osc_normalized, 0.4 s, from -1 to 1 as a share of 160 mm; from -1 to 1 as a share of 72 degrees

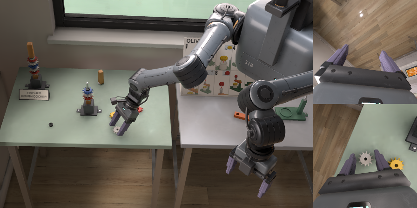R 468 -406 21, 51 -11 -85, -21 -98 0, 55. L 593 245 461, 0 0 -100, 0 100 0, 94. Base. Camera 1263 458 1390, -54 -44 -72, -69 72 7

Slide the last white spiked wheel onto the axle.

[0.000, 0.000, -0.006, 0.000, 0.000, 0.000, 0.42, 0.000, 0.000, 0.000, 0.000, 0.000, 0.000, -1.00, 0.000, 0.000, 0.000]
